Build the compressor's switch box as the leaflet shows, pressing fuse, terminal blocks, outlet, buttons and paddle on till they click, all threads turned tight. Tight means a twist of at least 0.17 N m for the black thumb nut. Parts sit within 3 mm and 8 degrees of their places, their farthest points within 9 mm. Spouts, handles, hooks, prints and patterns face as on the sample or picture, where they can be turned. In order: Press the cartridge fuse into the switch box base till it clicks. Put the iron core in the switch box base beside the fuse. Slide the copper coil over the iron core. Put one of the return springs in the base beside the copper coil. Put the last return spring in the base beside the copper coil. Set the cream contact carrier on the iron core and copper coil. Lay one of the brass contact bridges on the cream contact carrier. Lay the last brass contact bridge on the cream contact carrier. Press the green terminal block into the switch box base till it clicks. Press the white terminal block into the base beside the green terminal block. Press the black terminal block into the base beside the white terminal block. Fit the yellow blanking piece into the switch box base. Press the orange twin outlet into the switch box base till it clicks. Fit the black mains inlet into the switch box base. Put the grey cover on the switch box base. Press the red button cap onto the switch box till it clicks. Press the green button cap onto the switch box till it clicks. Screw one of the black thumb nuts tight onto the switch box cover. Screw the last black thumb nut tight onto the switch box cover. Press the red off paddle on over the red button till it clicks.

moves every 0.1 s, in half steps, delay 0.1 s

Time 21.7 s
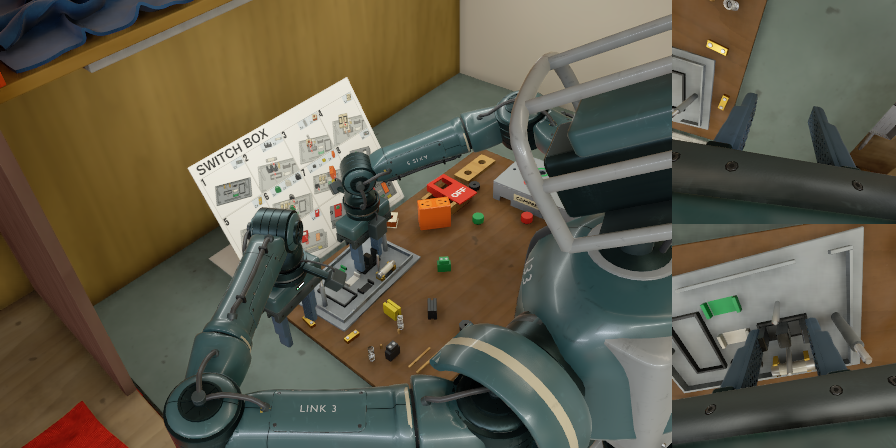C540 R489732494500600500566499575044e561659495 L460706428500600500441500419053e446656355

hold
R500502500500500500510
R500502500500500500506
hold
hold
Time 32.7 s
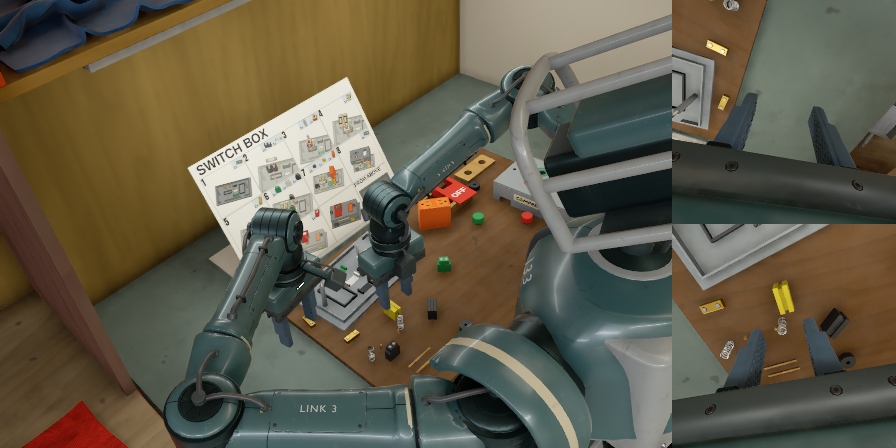C540 R500721455500600500582500557040e562647494 L460706428500600500441500419053e446656355

R503510491500514500500
hold
hold
R500500500
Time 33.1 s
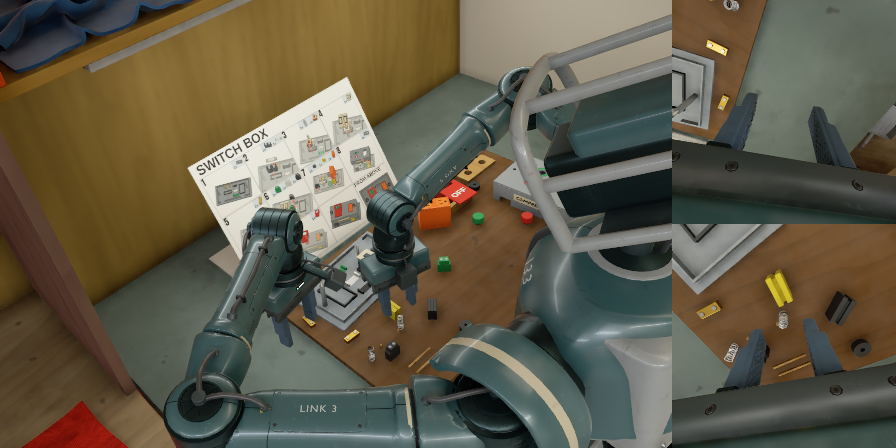C540 R501722453500600500588500547040e561647493 L460706428500600500441500419053e446656355

hold
R500506500500500500483
R500518500
R497528500
R497534500
R500534500
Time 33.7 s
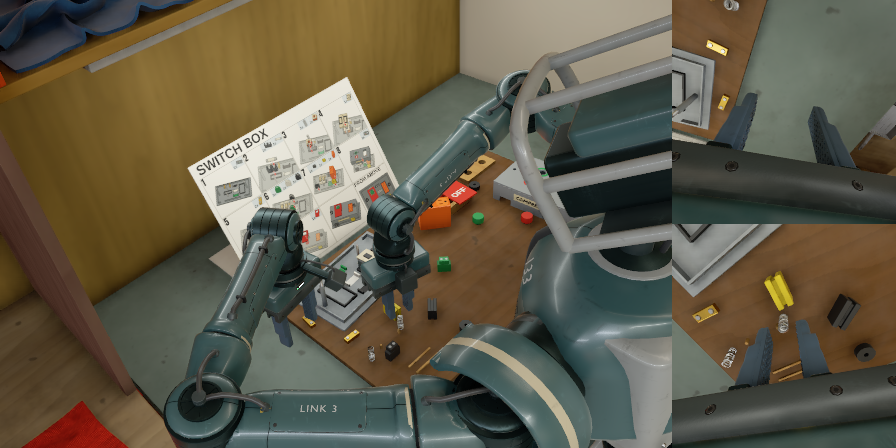C540 R501726453500600500588500547023e560649493 L460706428500600500441500419053e446656355

R500526500501498501500
R500516500
R500506500500500500500
hold
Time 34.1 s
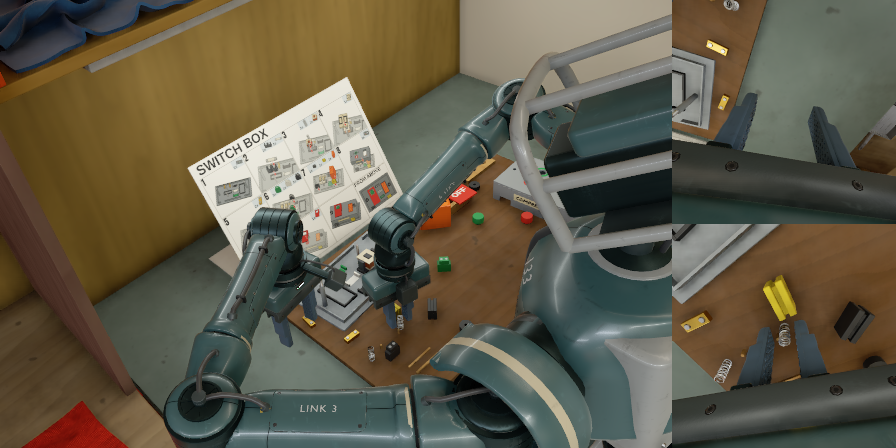C540 R501732453500600501588500548023e559652493 L460706428500600500441500419053e446656355

R500500500
hold
R500500500500500500486
hold
hold
